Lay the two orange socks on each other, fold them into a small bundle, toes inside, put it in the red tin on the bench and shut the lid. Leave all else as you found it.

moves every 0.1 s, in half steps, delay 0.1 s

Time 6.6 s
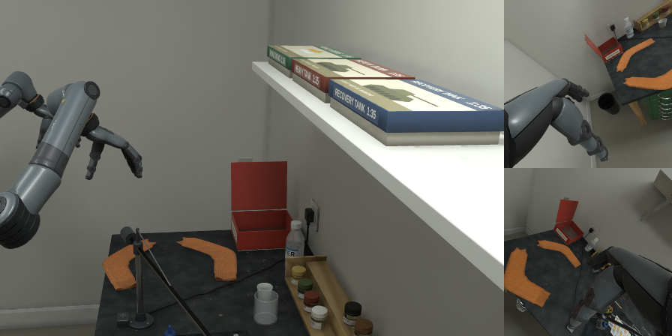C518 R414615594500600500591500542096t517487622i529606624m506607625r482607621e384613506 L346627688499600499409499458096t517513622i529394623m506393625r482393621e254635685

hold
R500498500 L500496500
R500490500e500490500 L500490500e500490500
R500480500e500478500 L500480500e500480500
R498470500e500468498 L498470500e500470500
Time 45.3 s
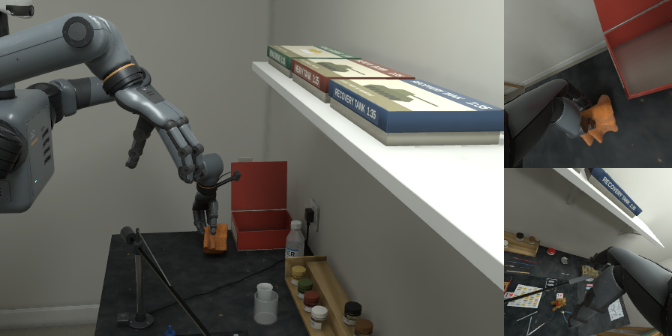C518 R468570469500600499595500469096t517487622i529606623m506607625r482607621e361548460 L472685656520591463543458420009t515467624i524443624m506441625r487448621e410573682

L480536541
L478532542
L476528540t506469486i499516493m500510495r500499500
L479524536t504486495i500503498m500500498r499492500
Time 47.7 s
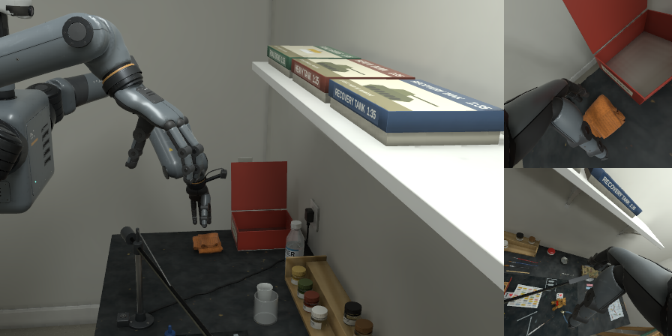C518 R467570469500600499595500469096t517487622i529606623m506607625r482607621e361549460 L466683668509595469506468405096t517512622i529395623m506394625r482395621e401570689

L505488489520564494500
L505490489520564492500
L505490487520566492500
L505490487520566494500e478508515
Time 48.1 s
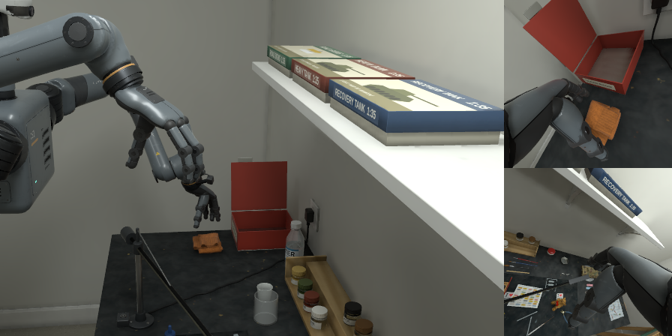C518 R468570469500600499595500469096t517487622i529606623m506607625r482607621e361549460 L467680665500599483452485413096t517513622i529394623m506393625r482393621e398571692

L505490489518564494500
L502492490516558493500
L502494492514546495500
L502496492511534496500
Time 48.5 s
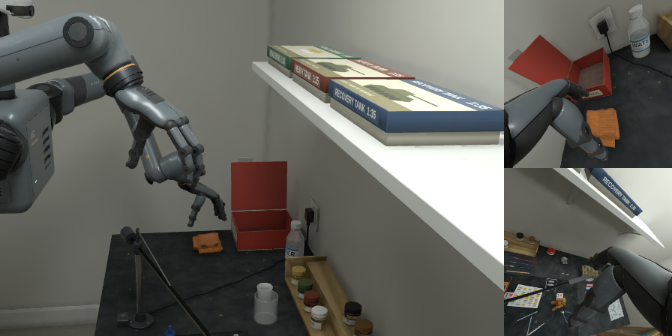C518 R468570469500600499595500469096t517487622i529606623m506607625r482607621e361548460 L468678663499600497418497443096t517513622i529394623m506393625r482393621e393572695

hold
L500500498500504500500
hold
hold
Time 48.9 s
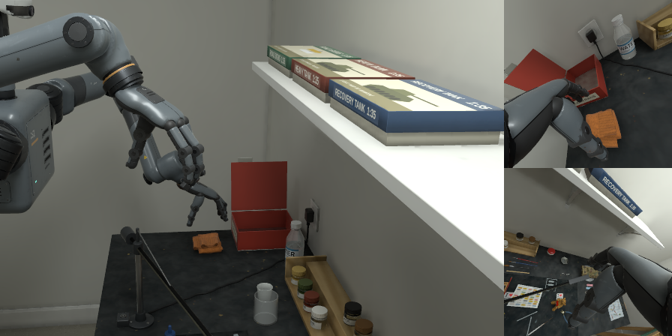C518 R468570469500600499595500469096t517487622i529606623m506607625r482607621e361548460 L468678663500600500412500453096t517513622i529394623m506393625r482393621e392572695

hold
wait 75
L499510504500508500500
L500528510500520500500
L499544514500528500500
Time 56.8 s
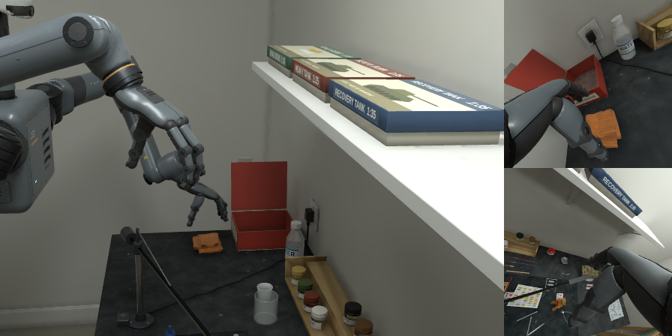C518 R468570469500600499595500469096t517487622i529606623m506607625r482607621e361548460 L469678663500600500412500453096t517513622i529394623m506393625r482393621e392573696

L498552516500532498500
L499556512500528498500
L498558508498520500500
L499554504498510500500
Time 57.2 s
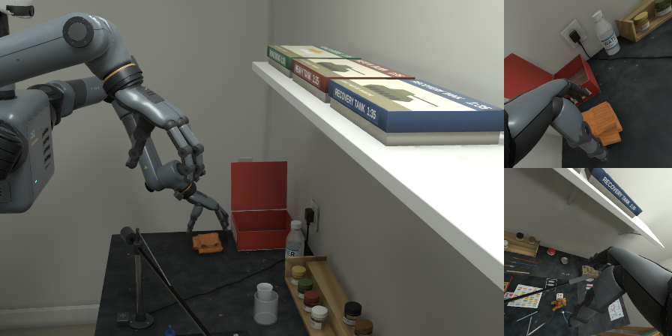C518 R468570469500600499595500469096t517487622i529606623m506607625r482607621e361548460 L468688666500600501404500472096t517513622i529394623m506393625r482393621e391579697

L500546502500504500500
L500528500
L500512500
L500504500
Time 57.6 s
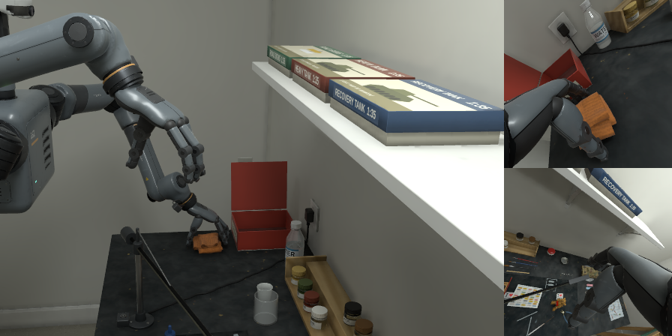C518 R468570469500600499595500469096t517487622i529606623m506607625r482607621e361548460 L468699666500600500402500480096t517513622i529394623m506393625r482393621e392586696

Lt500497501i500503501r500501500
L500502500t500489502i499509502m500505500r500505500
Li499509501
Lt500491501m500505500r500505500
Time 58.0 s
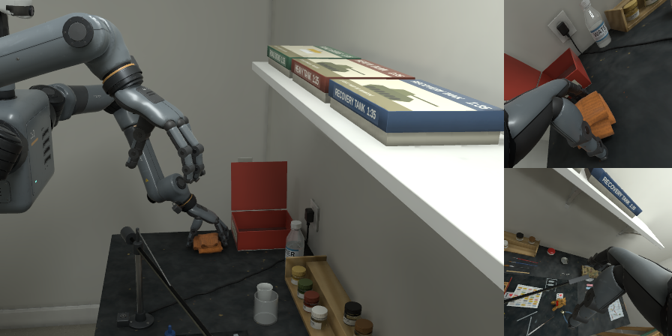C518 R468570469500600499595500469096t517487622i529606623m506607625r482607621e361548460 L468700666500600500402500479096t517510623i529397624m506394625r482395621e392587696

Lt500495500i500504500m500505500r500505500
L500502500t500496500i500505500m500505500r500505500
Lt500496500i499505500m500505500r500505500
L500504500t500495500i500504500m500505500r500505500
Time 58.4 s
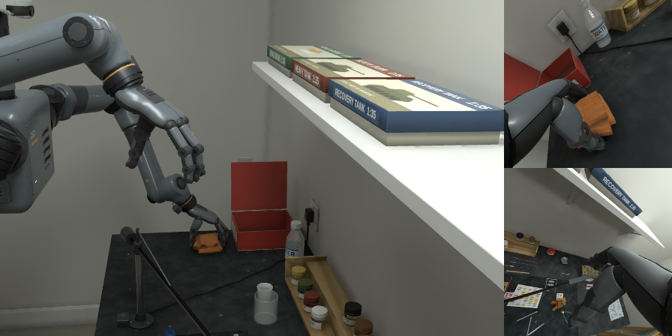C518 R468570469500600499595500469096t517487622i529606623m506607625r482607621e361548460 L468700666500600500402500479080t517500624i528405625m506401625r483402621e392587696

L500504500t500495500i500505500m500505500r500505500
L500504500t500495500i500505500m500505500r500505500
L500502500t500496500i500505500m500505500r500505500
L500502500t500496500i500505500m500505500r500505500
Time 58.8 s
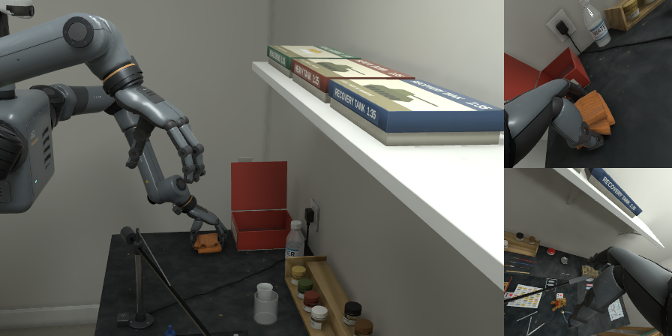C518 R468570469500600499595500469096t517487622i529606623m506607625r482607621e361548460 L468701666500600500402500479069t517494624i527411625m506407625r483408621e393588696

L500504500t500496500i500505500m500505500r500505500
Li500505500m500505500r500505500
L500504500t499496500i500505500m500505500r500505500
Li500505500m500505500r500505500
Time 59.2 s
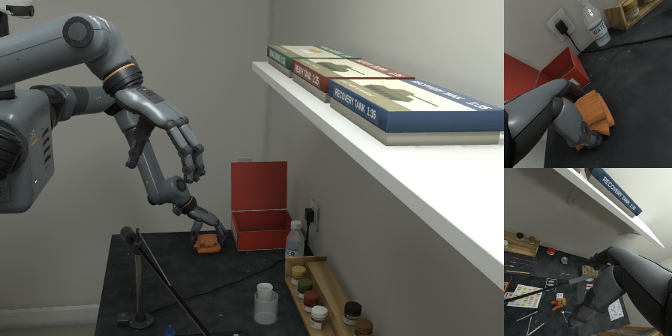C518 R468570469500600499595500469096t517487622i529606623m506607625r482607621e361548460 L468702666500600500402500479061t517491624i527416625m506412625r484413621e393588695

Lt500496500i500505500m500505500r500505500
Lt500496500i500505500m500505500r500505500
Lt500496500i500505500m500505500r500505500
Lt500496500i500505500m500505500r500505500
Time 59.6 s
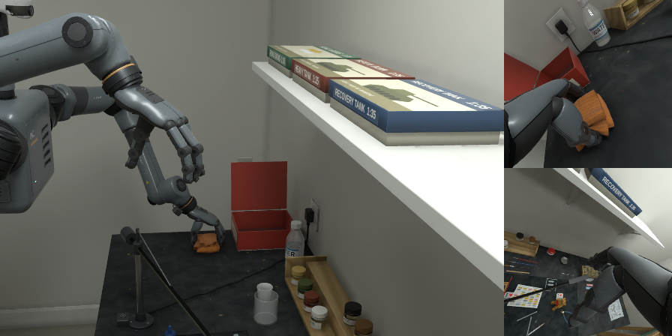C518 R467570469500600499595500469096t517487622i529606623m506607625r482607621e361548460 L468702666500600500402500479053t517490624i526422625m506419625r484419621e393588695

Lt500495500i500505500m500505500r500505500
Li500505500m500505500r500505500
Lt500495500i500505500m500505500r500505500
Lt500495500i499505500m500505500r500505500
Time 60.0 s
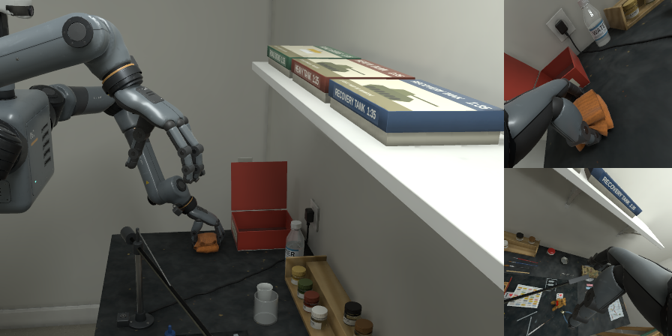C518 R467570469500600499595500469096t517487622i529606623m506607625r482607621e361548460 L468702666500600500402500479045t517487624i526427625m506425625r485425621e393588695

Lt500495500i499506500m500505500r500505500
Lt500494500i499506500m500505500r500505500
Lt500494500i499506500m500505500r500505500
Lt500494500i499506500m500505500r500505500
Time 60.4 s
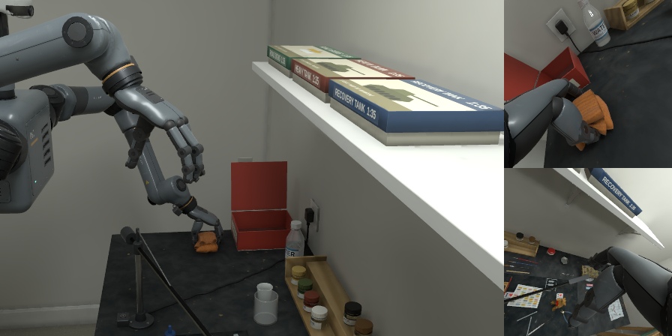C518 R467570469500600499595500469096t517487622i529606623m506607625r482607621e361548460 L468702666500600500402500479036t516484624i525432625m506431625r485431621e393588695

L498504501t500493500i499507500m500505500r500505500
Lt500493500i499507500m500505500r500505500
Lt500493500i499507500m500506500r500505500
Lt501492499i499508499m500506499r500506500
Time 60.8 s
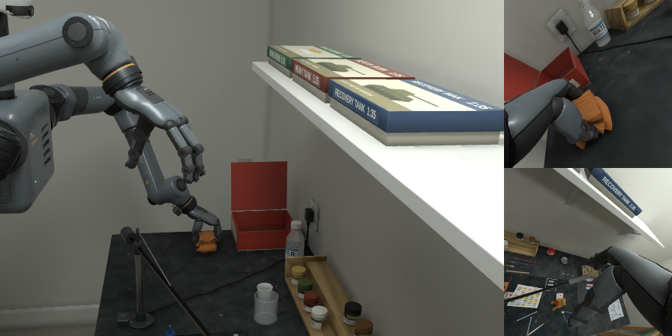C518 R467570469500600499595500469096t517487622i529606623m506607625r482607621e361548460 L468701666500600500402500479025t516479624i525439626m506437625r486437621e393588696

L498504501t501492500i499509499m500506500r501506500
Lt500492500i499509499m500505500r501506500
Lt500497499i500505499m500505500r501506500
L498504500t500498499i500502499m500506500r501506499
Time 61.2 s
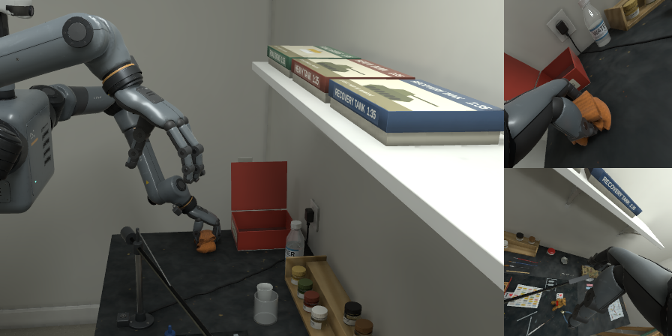C518 R467570469500600499595500469096t517487622i529606623m506607625r482607621e361548460 L468701666501600500402501479015t517475625i524445626m506443625r487443621e393588696

Li500501499m500506500r501506499
Li500499499m500506499r501506499
Lt501488498i499508497m500503498
Lt502475493i499515494m500506496r500503500
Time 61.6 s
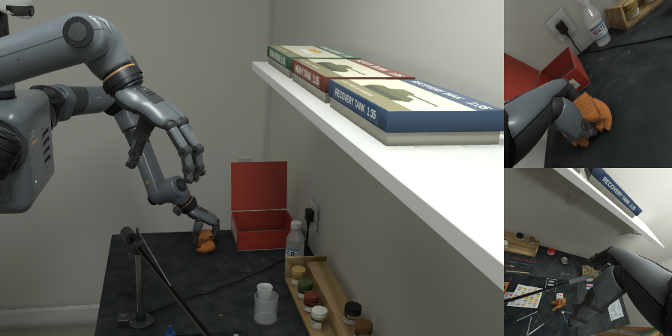C518 R468570469500600499595500469096t517487622i529606623m506607625r482607621e361548460 L468701666500600500402500479012t516476624i524448625m506448626r487449621e393588696

Lt504463487i498520491m500508495
Lt504462485i498519490m500509495
hold
Lt505463485
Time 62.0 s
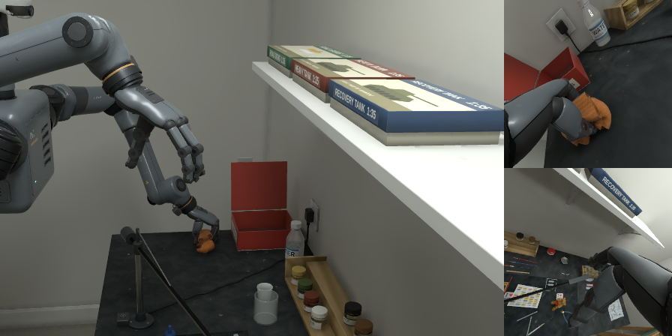C518 R467570469500600499595500469096t517487622i529606623m506607625r482607621e361548460 L468702666500600500402500479006t516474624i524452624m506450624r487451621e393588696

Lm500509495
hold
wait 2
L500498502
L503476503
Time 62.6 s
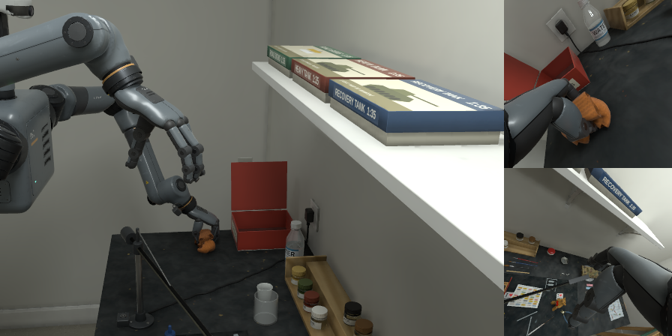C518 R467570469500600499595500469096t517487622i529606623m506607625r482607621e361548460 L468701666500600500402500479005t517472623i524451624m506450624r487451621e393588696

L509448504
L513420505
L515402506m500510495e482432506
L528398511500502500500e488428499
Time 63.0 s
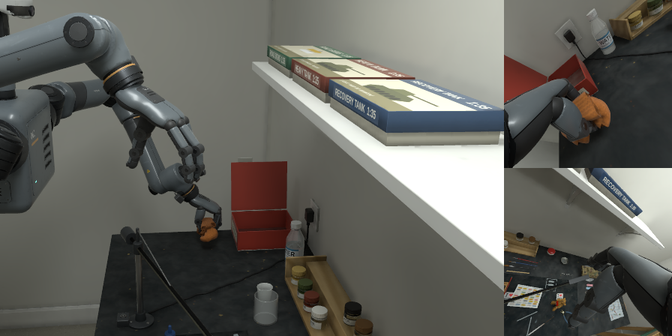C518 R468570469500600499595500469096t517487622i529606623m506607625r482607621e361548460 L470689667500600500402500479005t517471623i524451625m506450624r487451621e390581697

L547408519e492450498
L569436529500502498500
L588464537
L597484541500502498500
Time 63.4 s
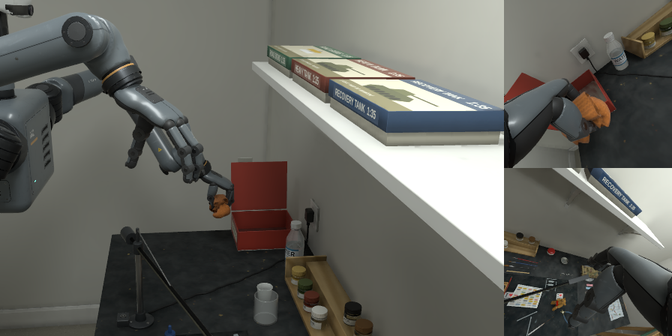C518 R467570469500600499595500469096t517487622i529606623m506607625r482607621e361548460 L482672672502600500402501481005t517471623i524450625m506450624r487451622e389570697

L601490542501502496500
L599494542501502496500
L596494539501502496500
L577494532e551520459
